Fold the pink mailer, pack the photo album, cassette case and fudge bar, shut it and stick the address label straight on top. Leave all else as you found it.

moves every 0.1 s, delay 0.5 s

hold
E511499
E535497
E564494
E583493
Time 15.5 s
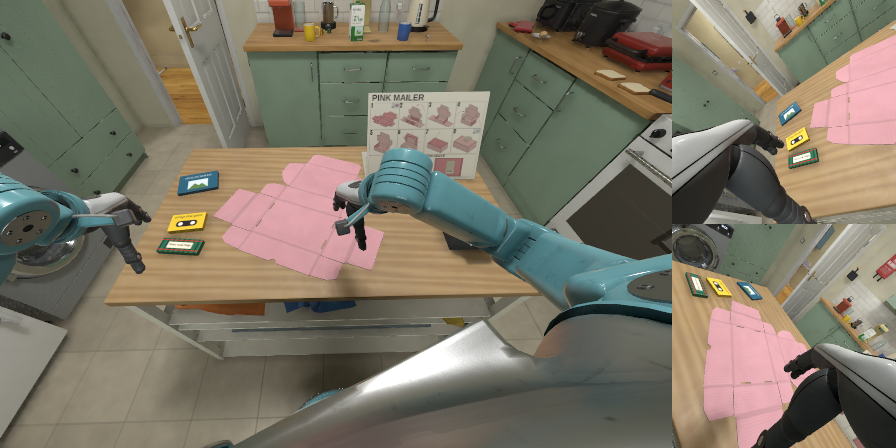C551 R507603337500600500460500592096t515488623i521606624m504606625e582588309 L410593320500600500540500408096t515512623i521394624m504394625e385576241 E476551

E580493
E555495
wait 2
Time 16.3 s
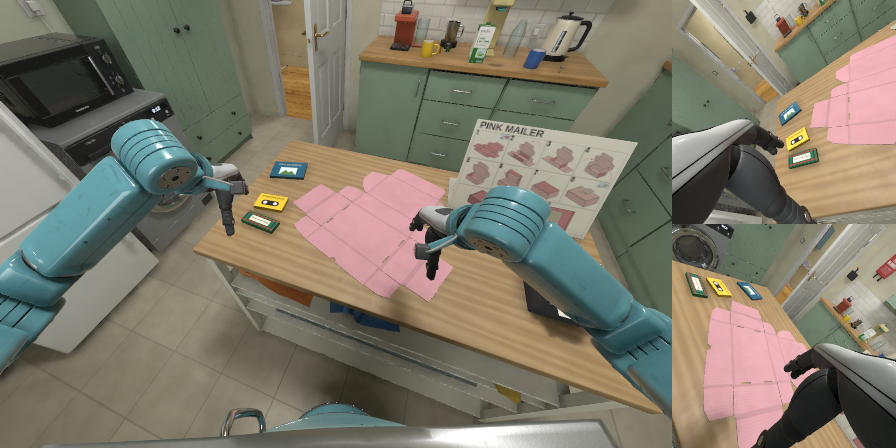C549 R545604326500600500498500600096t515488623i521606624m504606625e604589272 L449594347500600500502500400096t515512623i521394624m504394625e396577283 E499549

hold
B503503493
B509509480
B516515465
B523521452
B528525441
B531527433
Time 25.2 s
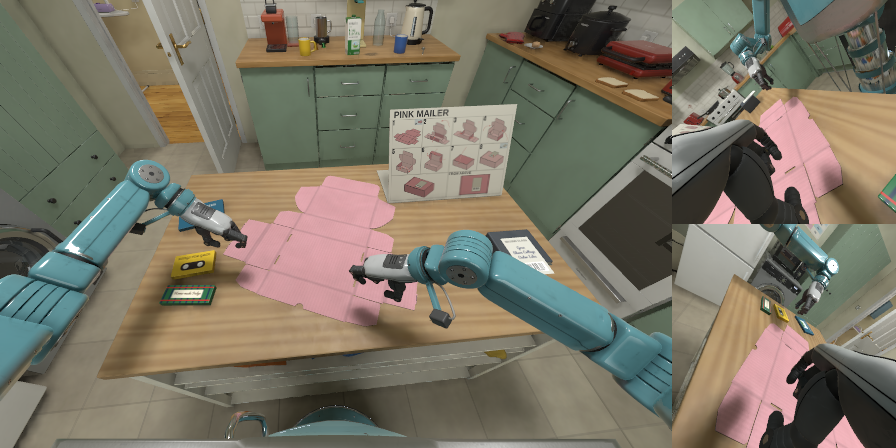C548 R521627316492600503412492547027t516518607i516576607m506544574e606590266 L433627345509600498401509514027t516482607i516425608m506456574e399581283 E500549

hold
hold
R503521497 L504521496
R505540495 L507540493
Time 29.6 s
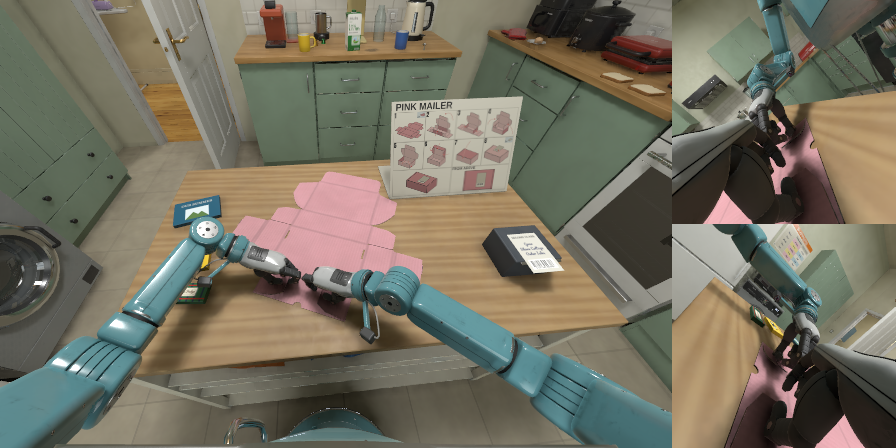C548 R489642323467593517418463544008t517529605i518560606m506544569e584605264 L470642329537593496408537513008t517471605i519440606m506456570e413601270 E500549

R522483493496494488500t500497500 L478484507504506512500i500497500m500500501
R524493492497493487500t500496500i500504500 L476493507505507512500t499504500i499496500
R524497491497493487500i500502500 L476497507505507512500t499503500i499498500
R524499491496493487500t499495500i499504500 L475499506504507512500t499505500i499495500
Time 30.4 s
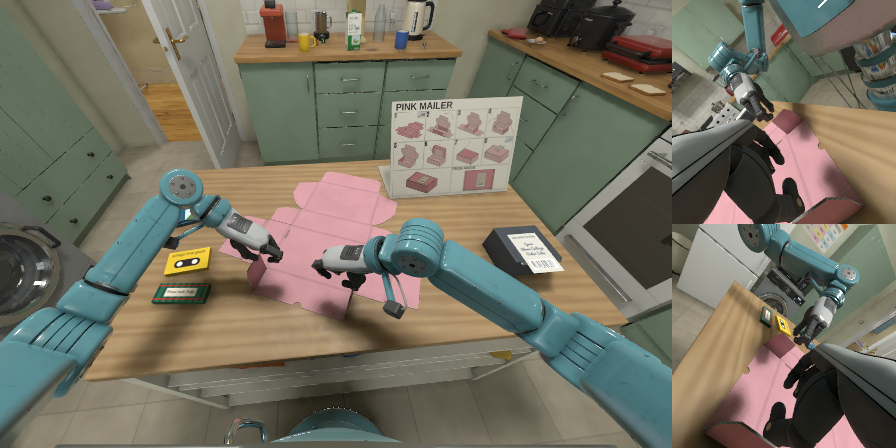C548 R501621318492599507408490538014t518527606i517567608m506544574e589595275 L457621332510599502403510523013t517473607i517433608m506457574e405591277 E500549

hold
hold
hold
R500515499t500501500i500499500 L501515500500500501500t500498499i500502499
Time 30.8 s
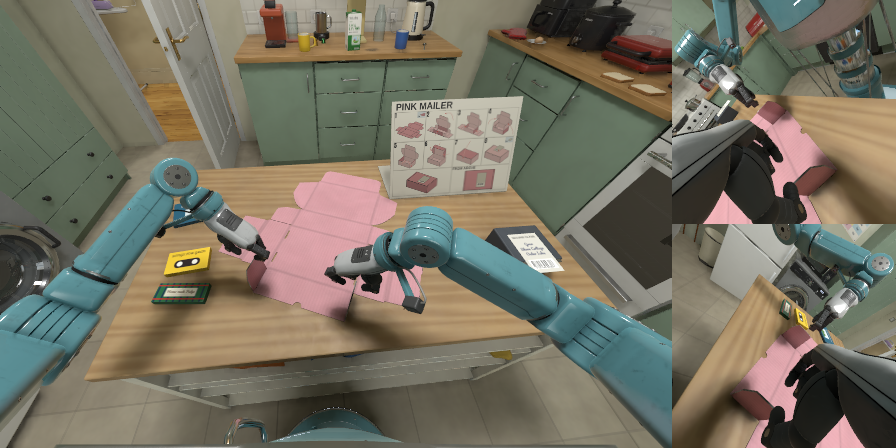C548 R509620315506600503405504531020t517523606i517570608m506544574e592591279 L449621334498600506405496530019t517477607i517429608m506457574e402587279 E500549

R500528499500501501500t501504499i501496499m500500499 L501528500t501496499i501504499m500500498
R500529499t500501500i500499500m500500501 L501529499500501501500t500499500i500501500m500499500
R500521500t501505498i501495498m500500498 L500521500t501495499i501504499m500500498
R499517499t500501500i500498500m500500501 L500516500t500500501i500501501m500500501
R499514500t500503501i500496501 L500514500t500497501i500504501
R499509500t500502501i500496501m500500501 L500510500i500504501
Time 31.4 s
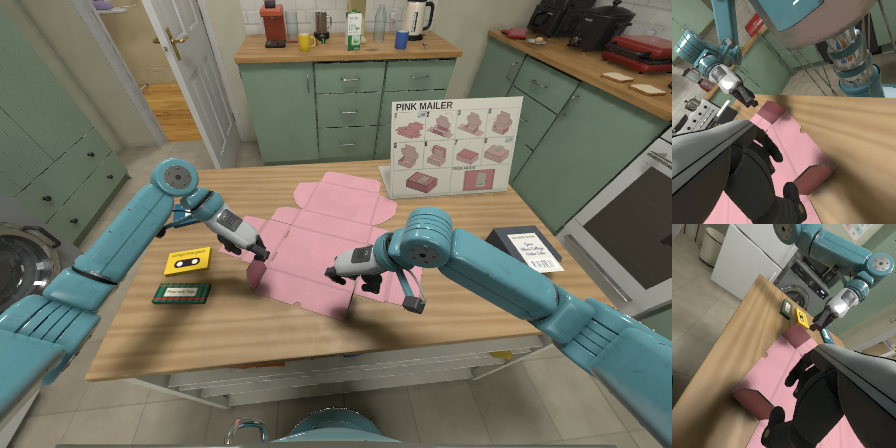C548 R509622315505600504405504530020t517523606i517570608m506544574e592591278 L449622334497600506405495531019t517477607i517429608m506457574e402587279 E500549

R500504500t500503500i500496500 L500505500t500497500i500505500
R500502500t501503500i501495500 Lt501497500i501505500
R500502500t501503500i501495500 L501502500t501497500i501505500
R500502500t500503500i500495500 L501502500t500497500i500505500
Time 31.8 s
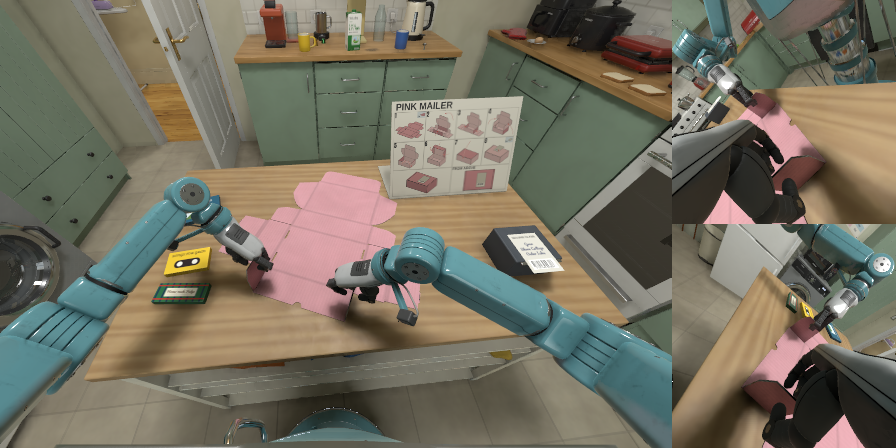C548 R509632315505600503405503531013t517527605i518566607m506544573e592594274 L449632334497600506405495531013t517473606i518433607m506456573e404590278 E500549

R500502500t500503500i500495500 L500502500t500497499i501505500
R500502500t500503500i501495500 L500502500t500497499i501505500
R501502500t500503500i501495500 L501502498500499500500t500497500i501505500
R506502496500498500500t500503500i501495500 L506501491500497500500t500497500i500505499
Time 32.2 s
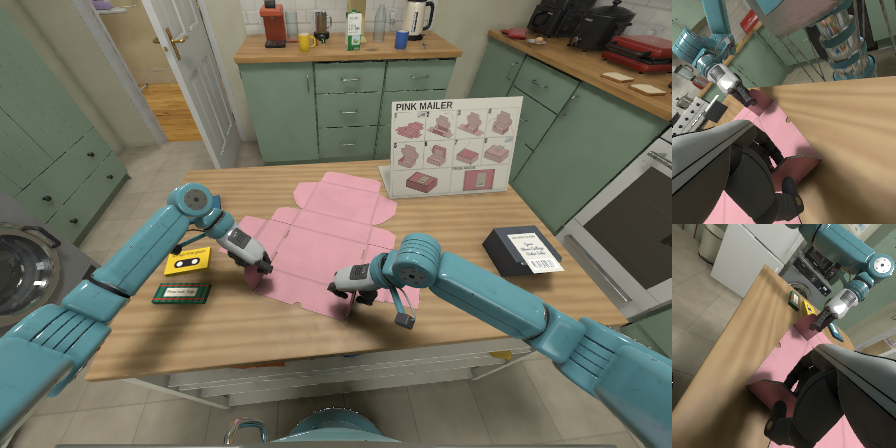C548 R509635315505600503405503531008t517530606i518562608m506544574e592595273 L449635334496600506405495531008t517470607i518438608m506456574e404591277 E500549

R513501492500496500500t500501499i500498499 L511500483500496500500t500500499i500502499
R516500489500495500500t501507496i501494495m500500498 L514501478500495500500t501494496i501506496m500500498
R516500490500495500500t502513492i503488491m500500497 L514501477500495500500t502487492i503511492m500500497
R516500491500494500500t502517489i503486489m500500497 L514500478500494499500t502483490i503513490m500500497
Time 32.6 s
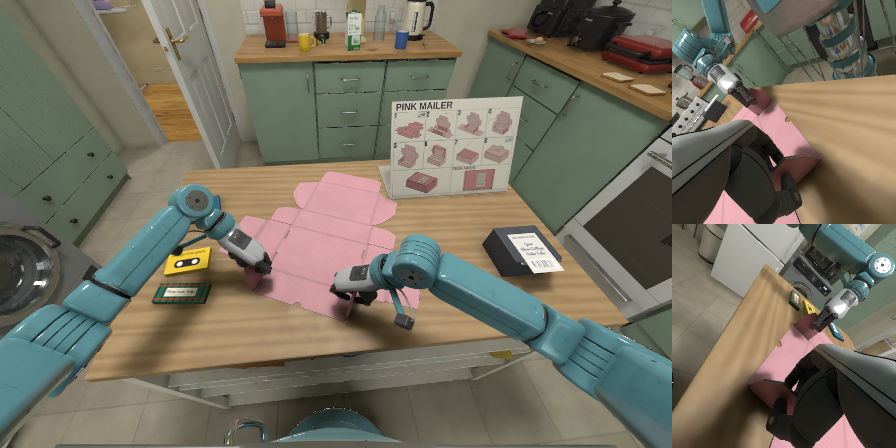C548 R509636315505600503405503531001t518534606i519556608m506544574e592595273 L449636334496600506405495531001t518466606i519444608m506456574e404591277 E500549

R517500491500494499500t502516490m500500497 L514500479500494499500i503513490m500500497
R517500491500494499500t502518490i503484490m500500497 L515500479500494500500t502482490i503515490m500500497
R517500491500494499500m500500497 L515500479500494500500m500500497
R518500492499494499500m500500497 L515501479500494500500m500500497
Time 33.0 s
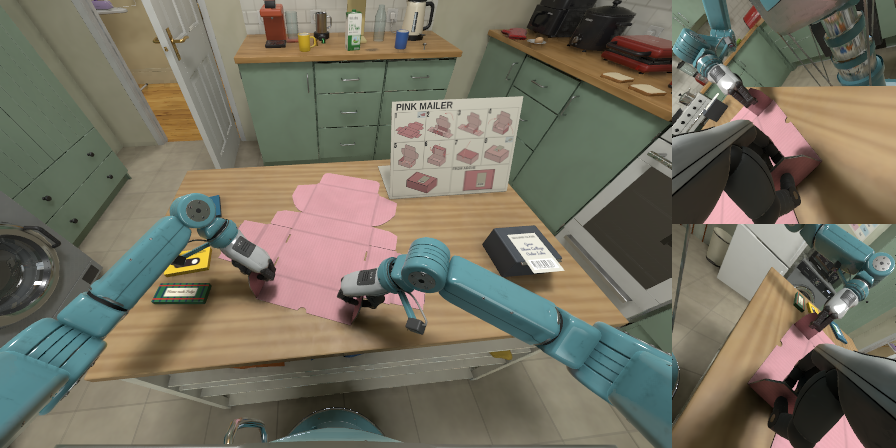C548 R513636312505600504404503527000t518536606i519552607m506544574e596594271 L453636328496600506404494526000t518465606i519449607m506456573e403594272 E500549

R518500492499494499500i503485488m500500497 L515501480500494500500i503516489m500500497
R518500493500494499500 L515500480500493500500
R519500494500493499500 L516500480500493500500
R519500495499493500500t502518489m500500497 L516501480500493500500m500500497
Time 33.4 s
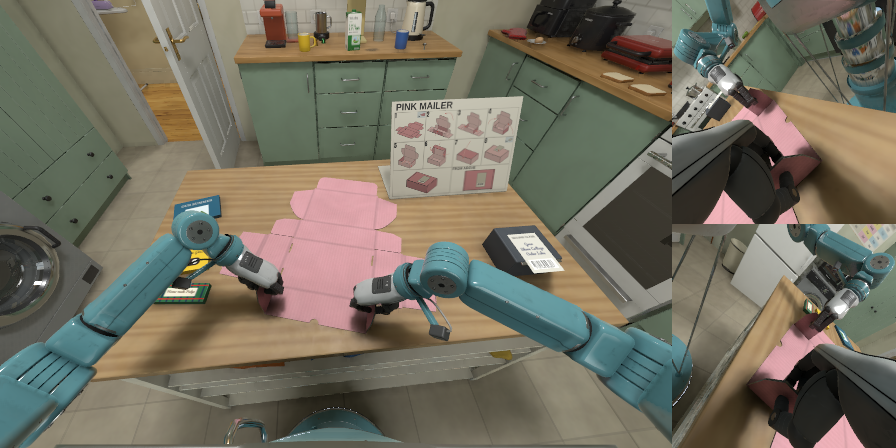C548 R520636308505600505402504518000t518537605i520551607m506545570e603591268 L460636319496600506402495518000t518463605i520449606m506455570e401597265 E500549

R518500496499494500500t501514492i502488492m500500498 L515501482499493500500t501486492i502512492m500500498
R511500498500496500500t501505498i501496498m500500499 L510500489t501495498i501504498m500500499
Rt500499500i500501500m500499501 Lt500501500i500499500m500501501
R500499500t500499500 L500500500
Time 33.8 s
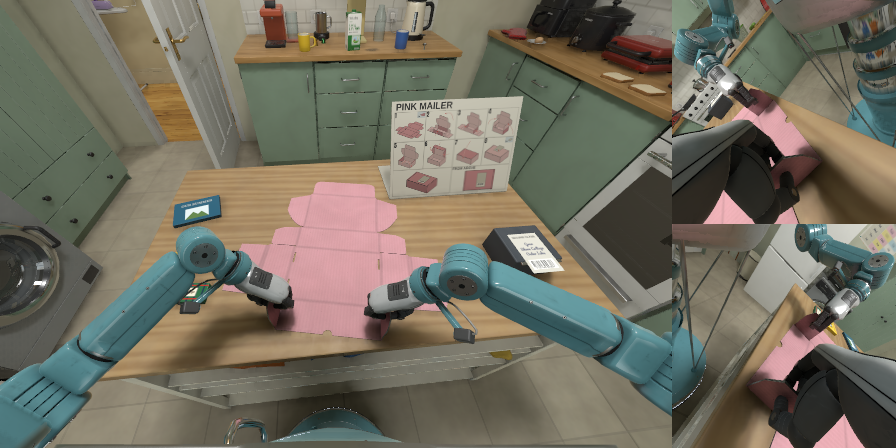C548 R527636305505600505401505509000t518537606i520551607m506545568e609587265 L466636311496600506401495509000t518463606i520449607m506455568e401600259 E500549

R500498500t500498499i500502500 L500499500t500502499i500498500
Rt500498500i499503500 Lt500502500i499497500
R500496500t500499499 L500496500
R501480501t500493501i499510500m500500502 L498480501500499500500t500507500i499490500m500500503
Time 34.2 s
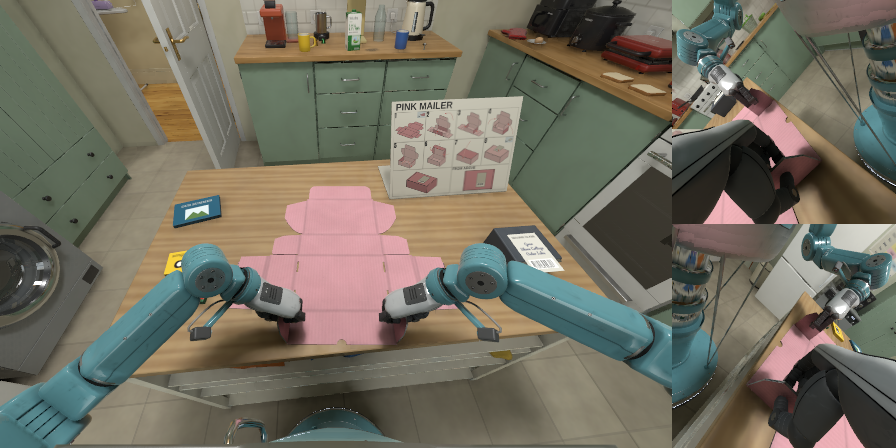C548 R534636303504600505400504500000t518536606i520551607m506546567e614583263 L472636304495600505400495501000t518464606i520449607m506454567e402602255 E500549

R505465504500502501500t500497500i499506500 L494465503500498499500t500503500i499494501m500500502
R518467511499505503500t499494500i499509500m500500502 L483467511499495496500t499507501i498490501m500500502
R530479519498508506500t499497499i499505500m500500502 L471479519498492494500t499503500i499495500m500501504e484491498
R537491525497509508500t499492500i499509500m500500502 L462491525497491492500t499508501i499491500e483492492
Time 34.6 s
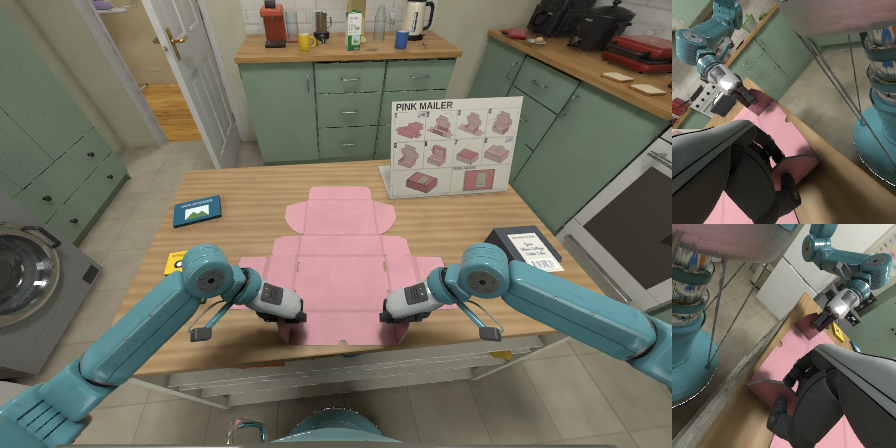C548 R534636303504600505400504500001t518533606i520553607m506545568e614583263 L472636303495600505400495501001t518467606i520447607m506455568e403602255 E500549

R540500528497509508500t499497500i499504500m500500502 L460500528498491492500t500502499i500497500m500501503
R538508531498507506500t499493500i499507500m500499503 L462507530499493495500t499506500i499493500
R535513532499505503500t500497500 L466513532499496497500t499502499i499496500
R531517533t500497500i499505500m500499502 L468517533t499503500i499495500
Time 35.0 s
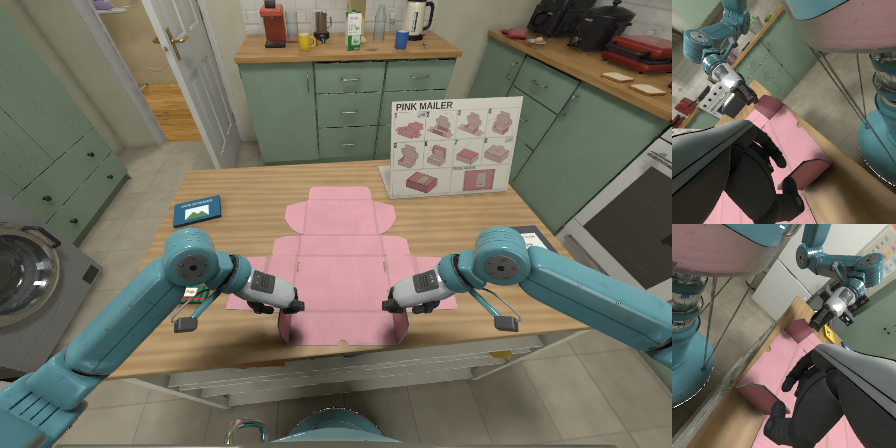C548 R537625305503600505400503503010t518528607i518561607m506545570e618578263 L469625305497600505400498497010t518472607i518438608m506455570e400600258 E500549

R530519533t500498500i500504500 L469519534500499500500t500501500
R529521533i500503500 L470520533t500502500i500497500
R528519531 L473518531
R518512520 L483512519
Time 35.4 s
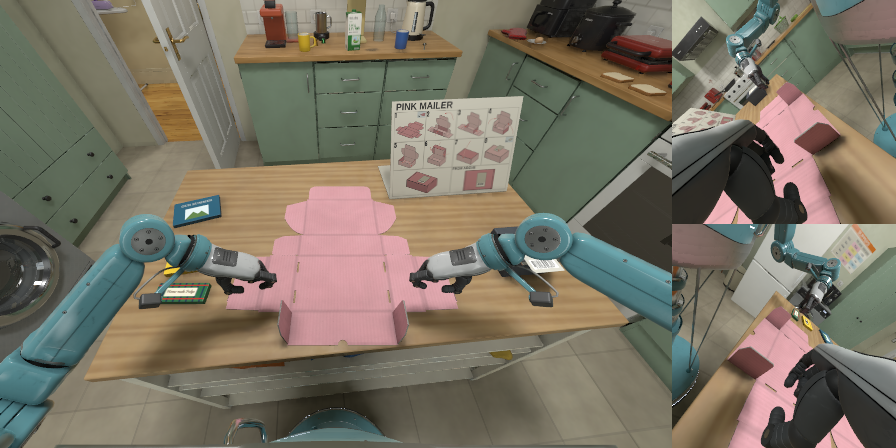C548 R551623315493600501401493515020t517523606i517568607m506545572e623572259 L456623315507600502401507486019t517477607i517432608m506456574e394596255 E500549

hold
L499500500
hold
hold
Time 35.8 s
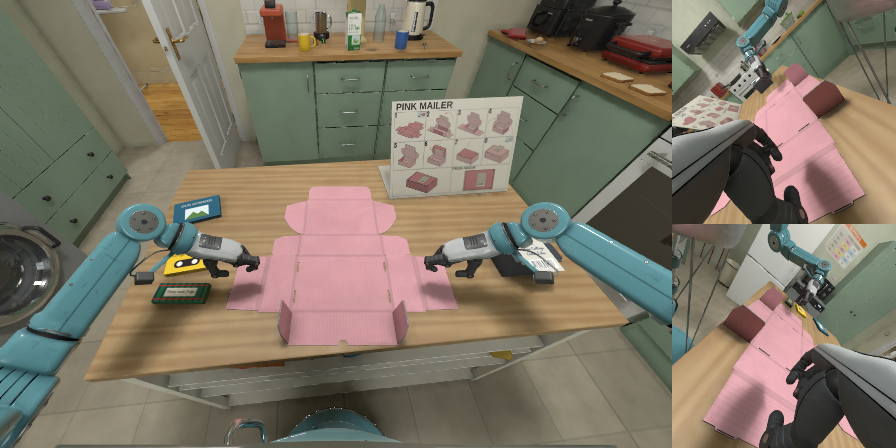C548 R566631330491600501402491517027t516518606i517575607m506544574e619576264 L441631331509600501402509483025t516481607i516426608m506456574e394594262 E500549

R498518500 L501518499
R497534499 L502534498
R495533499 L504533499
R494520500 L505520500
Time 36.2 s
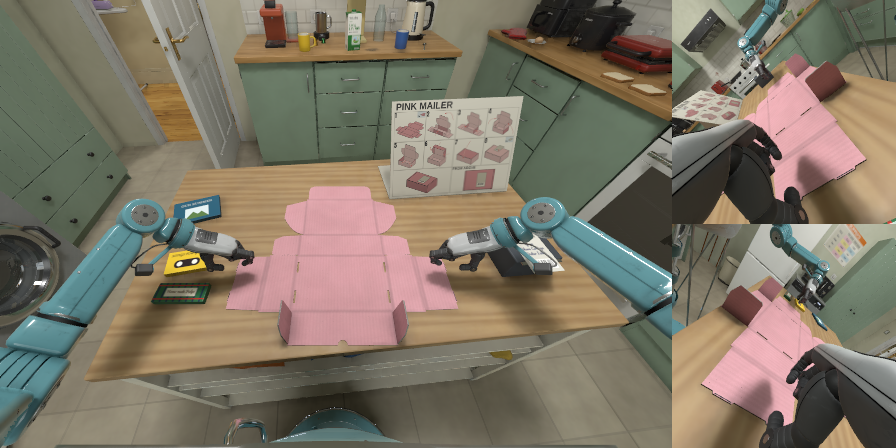C548 R570634335491600501402491517027t516518606i516576607m506544574e616577267 L436634336509600501402509483027t516482606i516425608m506456574e396593265 E500549

R491509499 L508509500
R489502499 L511502500
R491497500 L510497500
R494491500 L506491500
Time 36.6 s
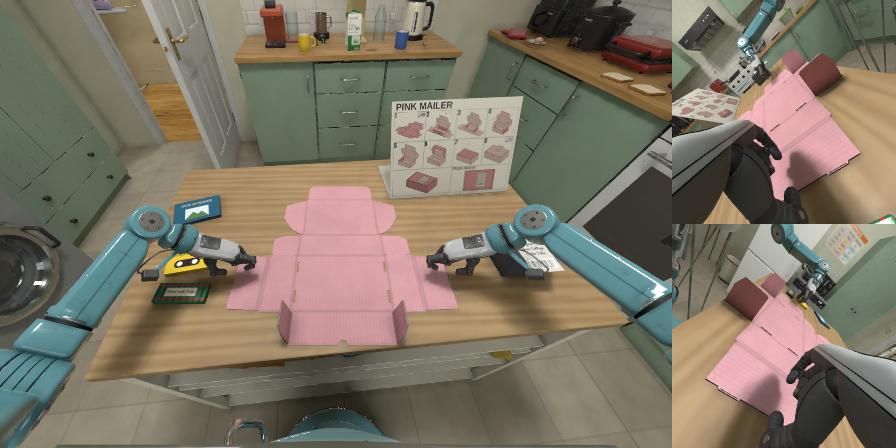C548 R570639335492600501402491518027t516518606i516576607m506544574e614580267 L436639335508600501402508483027t516482606i516425608m506456574e397595265 E500549

R493484500 L507484500
R490480500t501503499 L510480500
R485479500 L515479500t501496498
R479480500t501505498e502493504 L520480500
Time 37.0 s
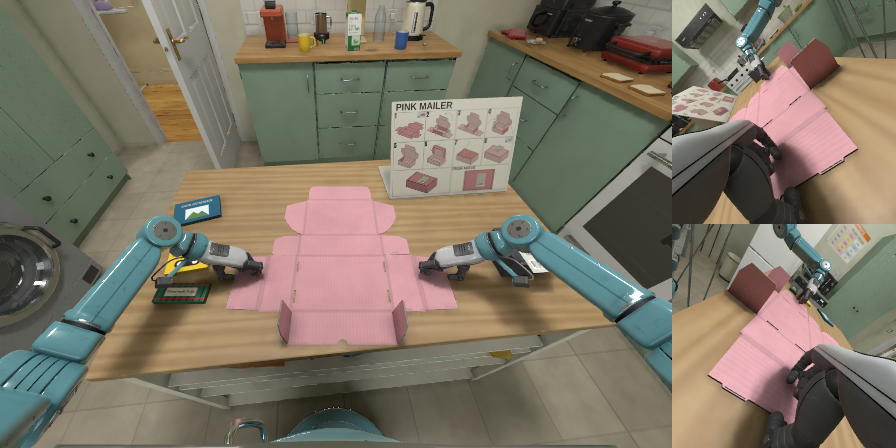C548 R567646335492600501402492517027t516518606i517576607m506544574e612583268 L439646335508600502402508483027t516482606i516425608m506456574e400596265 E500549

R473482499t501507497 L527482499t501494497
R468485499 L532486499t501493497
R463491499t500509496 L536492499t501493497
R462498499t500508497 L536499499t501493498
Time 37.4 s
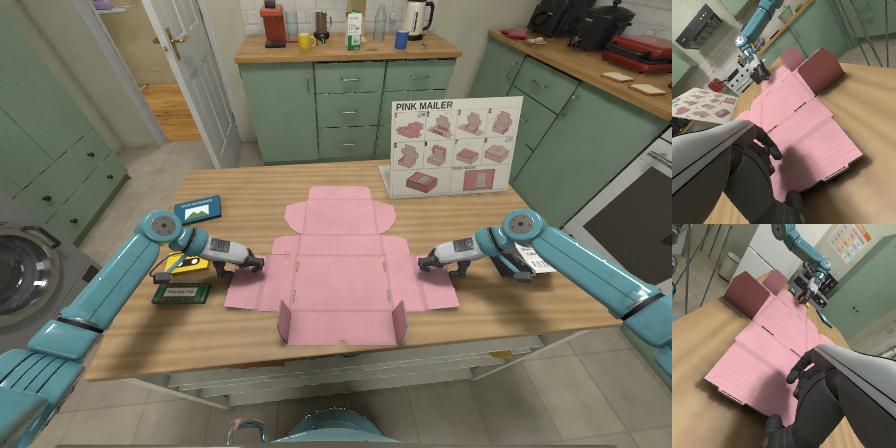C548 R565641335493600501402493518031t516515608i516576607m506544574e613581268 L441641335507600502402508483030t515485608i517425608m506456574e399596265 E500549

R465506500 L535505500t501497499
R469508500 L532508501
R472510500t500497502 L530510500t501503502
R473511500t499495502 L527512500t500505502
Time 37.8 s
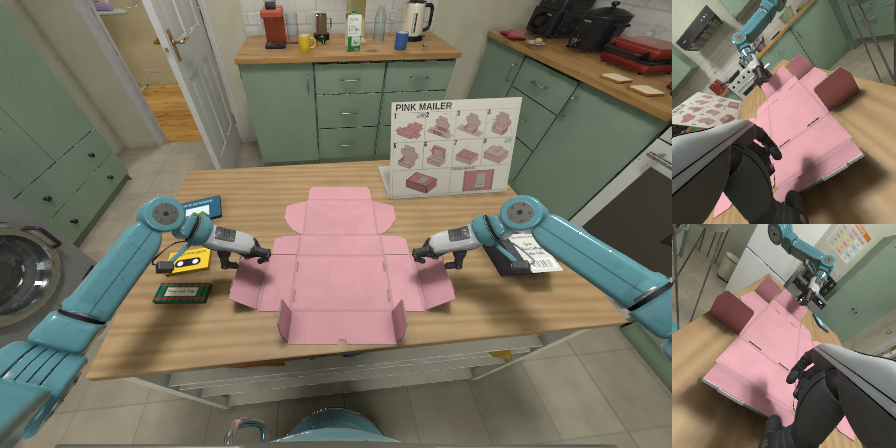C548 R560633336494600502402493518031t516514607i516576607m506544574e614578270 L446632336507600503402507483030t516485607i516425608m506456574e400595268 E500549

R474514500t499494502 L525515500t499506502
R477516500t499494502 L523516500t499506502
R485512500 L515512499
R495503500t500497501 L505503500t500503501
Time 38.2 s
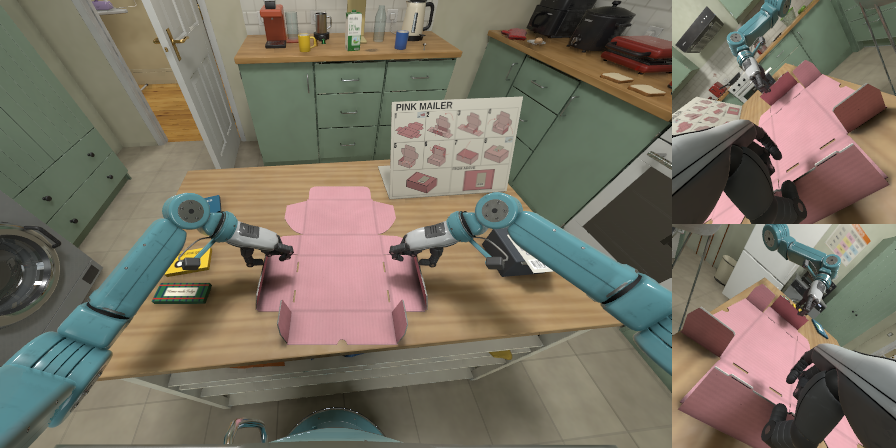C548 R544629335493600501402492517020t517525603i516576607m506544574e609580274 L462629336507600502402508483020t517476604i516425608m506456574e406597271 E500549

R506484501 L494485500
R516469504 L485469503t500501500
R521467514 L480467514
R521476525t500501500 L478476526t500499500
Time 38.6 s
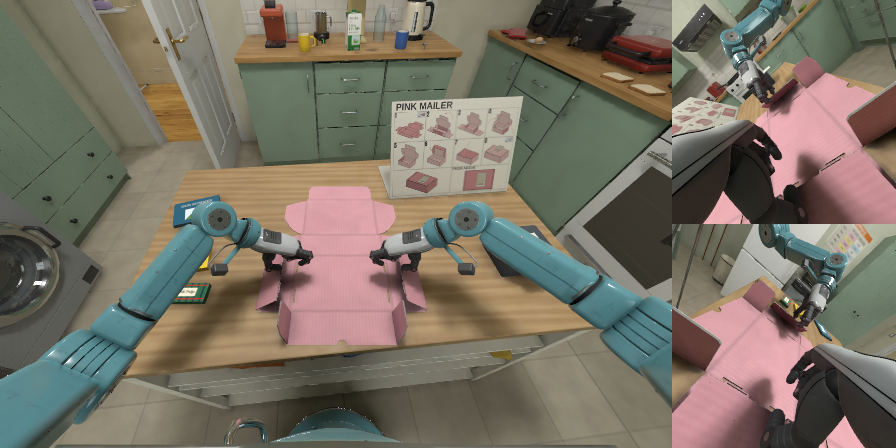C548 R533635335492600501402492518026t516519606i517576607m506544574e603584276 L472635335508600501402508483026t516481606i516425608m506456574e412599272 E500549

R519488536 L479487536
R518497542 L481496541t500498500
R517505543t500501500 L484505542
R516513538 L485513538
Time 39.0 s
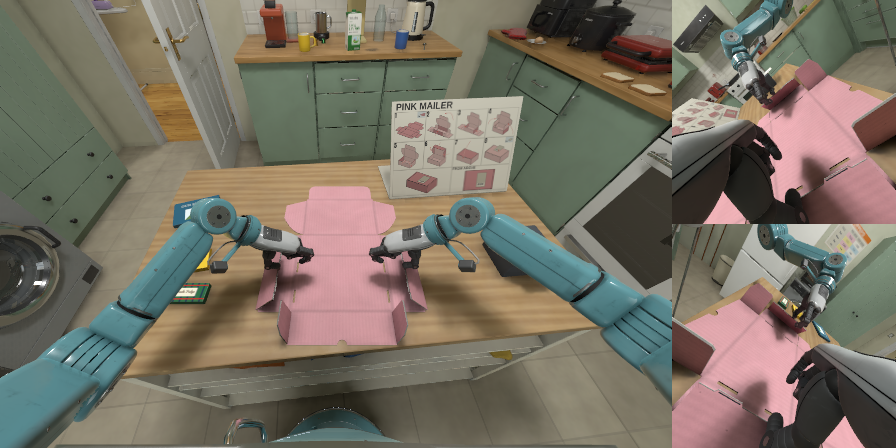C548 R535630336492600501402492518029t516516607i517576607m506544574e605582277 L471630336508600502402508483029t516484607i517425608m506456574e411598273 E500549

R511527524 L489527525
R506536511 L493536511
R503527503 L497527503
hold
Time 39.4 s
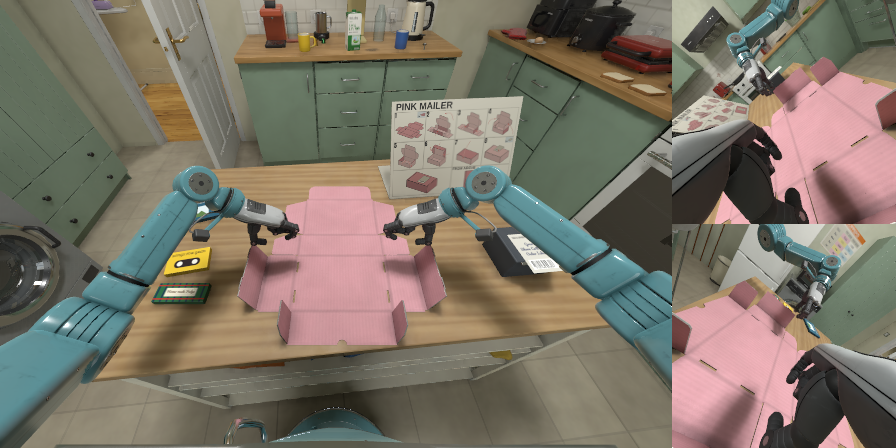C548 R544623349491600501402491517028t516517607i517576607m506544574e601578284 L462623349509600501402509483028t516483607i517425608m506456574e411591282 E500549

hold
hold
R500501500
R500510500 L500509500
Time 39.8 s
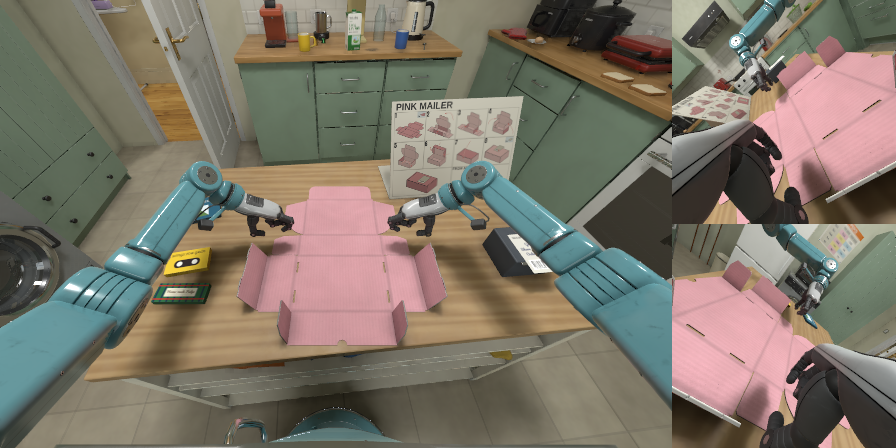C548 R548633360491600500402491517027t516518607i517576607m506544574e591578291 L457633360509600501402509483027t516482607i517425608m506456574e417586290 E500549

R499525500 L500525500
R497530500 L501531500
R495523500 L504523501
R493512500 L507512501
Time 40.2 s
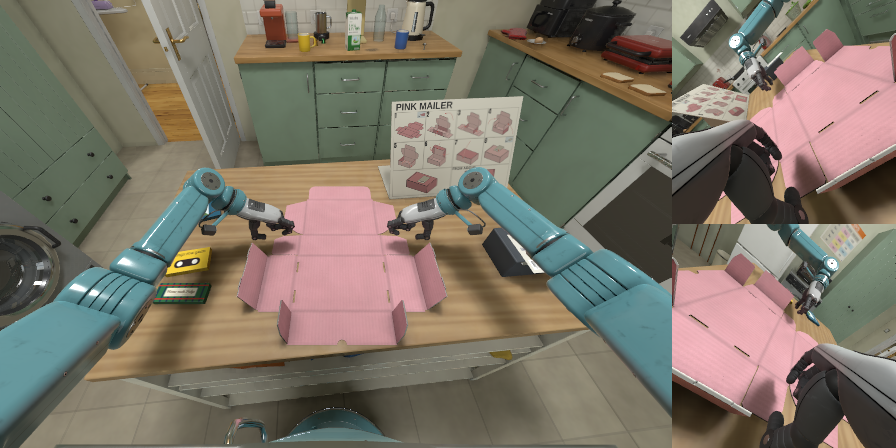C548 R549636360492600501402492517027t516518607i517576607m506544574e590578291 L457636361508600502402509483027t516482607i517425608m506456574e418586290 E500549

R490504500 L510504500
R490500499 L509499500
R493494500t501500500 L506494500
R493488500500500501500e509497499 L507487500
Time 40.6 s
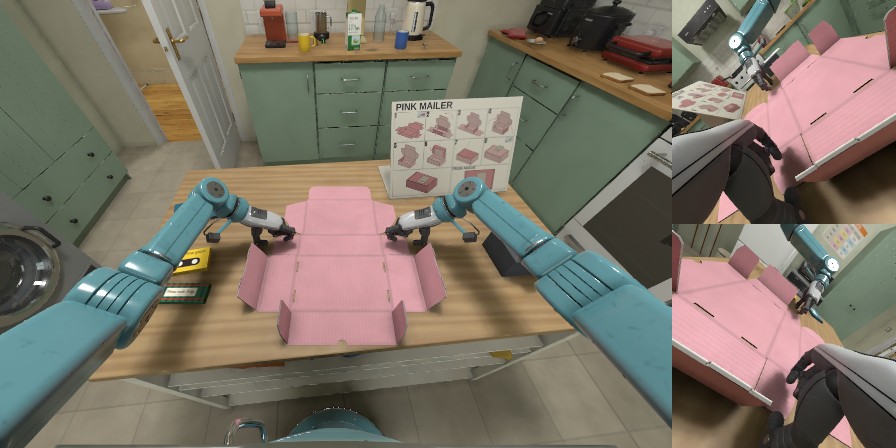C548 R548644360492600501402492517027t516518607i517576607m506544574e586580292 L457644360509600501402509483027t516482607i517425608m506456574e421587290 E500549

R491481500e510495499 L509481499t501498499
R486478499t501503498 L514479499t501497498
R480479499 L520479499
R474481499500500502500t500502500i500498500 L526481499500500497500t500498500i500502499
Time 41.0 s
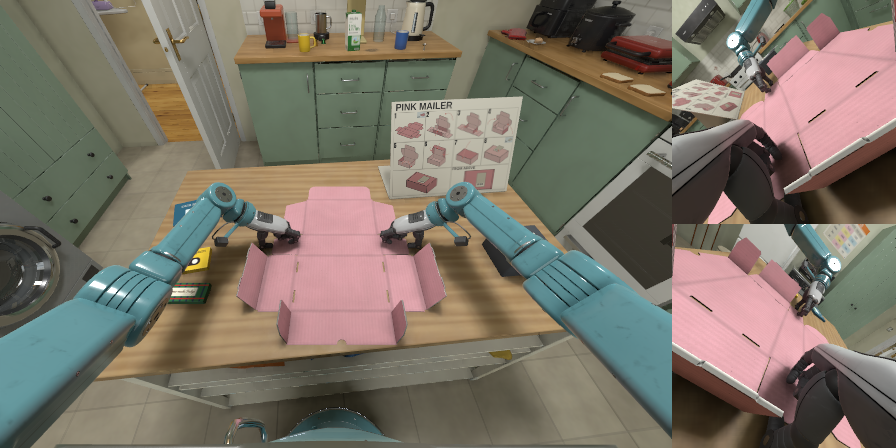C548 R545646361492600501402492518028t516518607i517576607m506544574e583581292 L460646361508600502402508483027t516483607i517425608m506456574e423587291 E500549

R470485499500500505500t500505500i500496499m500500498 L529486499500500495500t500495500i500504499m500500499
R470492499500500507500m500500497 L530492499500500493500m500500498
R472499499500499508500t501506500 L528499499500501492500m500500497
R474506498500499509500t501507499i500498500m500500498 L525506499500501492500t501493499i500503500
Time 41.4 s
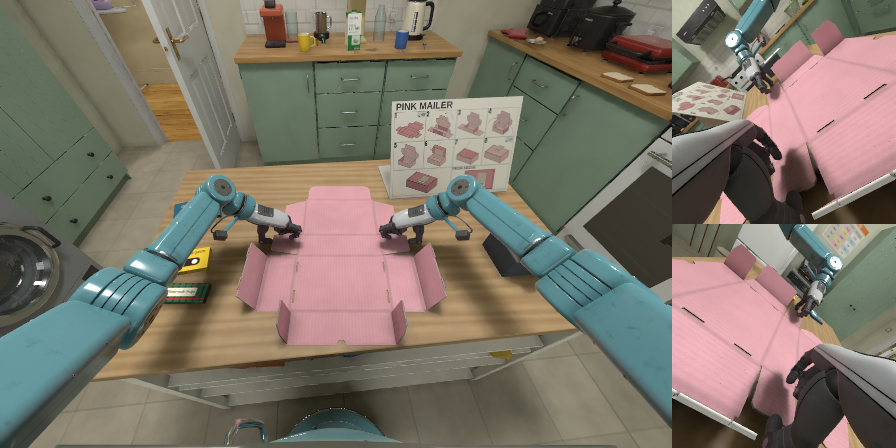C548 R544639361492600501402492518030t516515608i517576607m506544574e587579292 L462639361507600502402508483030t516486608i517425608m506456574e421587290 E500549

R476511499500499509500t501506499i500497500 L523511499500500492500t501494499i500503499m500500498
R478515499500500508500t501505499i500496499m500500498 L521514499500500491500t502495499i501505499m500500498
R481516499500500508500t501501500i501495499 L518515499500500491500t501499500i501505499
R481509500501500509500t501502500i501495499m500500498 L517514499500500492500t501500501i501506499m500500498
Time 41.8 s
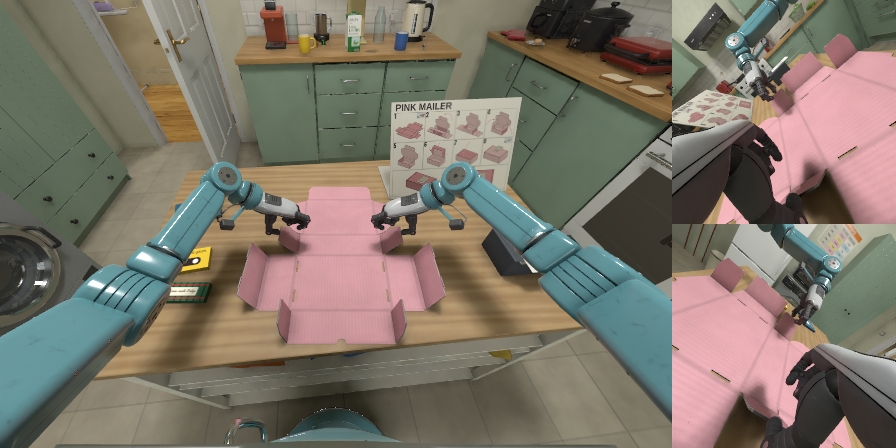C548 R536630362489599503402488518031t515513608i517573607m506544573e588578294 L470630362511599503402512483030t515487608i517428607m506456573e423587292 E500549

R482506499501500508500 L516513498501500493500t500501502i501505499
R482511499501500507500i500498501 L517514499501500493500t500499502i500505500
R483516499501500507500t500502500i500498501m500500501 L517516500501500493500t500499501i500502501
R485520500501500505500t500503500 L515520500501500494500t500498500i500502501m500500501
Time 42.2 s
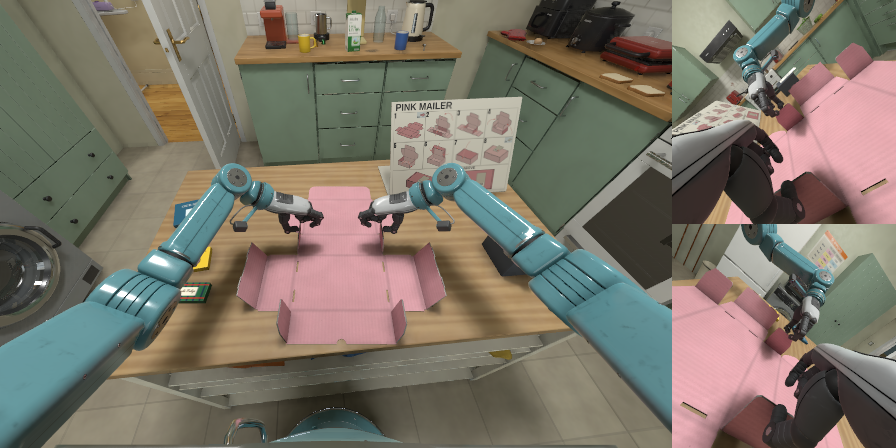C548 R526629361479598504404479517018t516524605i517569606m506544570e585581292 L480628361522598505404522483014t516473604i517431606m506456570e427589291 E500549

R488523500501500503500t500504500i500497500 L511524499t500497500i500503500
R493520500t501504500i501496499 L507520500501500499500t501496499i501504499
R497512500t501504499i501496499 L504511500t501496499i501504499
R501494500500500498500t501505499i501495499m500500499 L500493501500500502500t500499502i499497502m500500505
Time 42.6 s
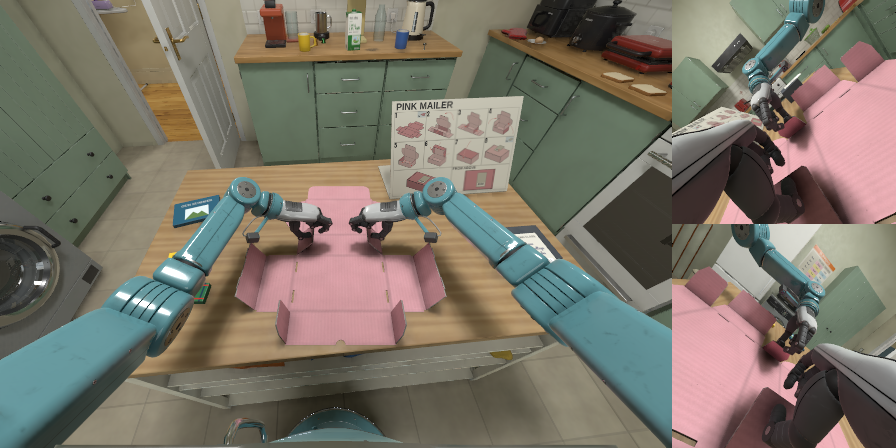C548 R518633360468595505407468517014t517525605i518565606m506544569e579585291 L488633360531595505407532484009t517472605i518438605m506456568e431591289 E500549

R502474500499500495500t501506499i501496499 L497473500499500504500t500500502
R507455499499500493500t500500502i499504502m500500502e530486502 L493455499499500507500t500502502i499495502m500501503
R511449495499499492500m500500505e532480504 L489449494499501509500m500500502
R517455488499498491500m500500505 L483455488499502509500t500501500i500499500
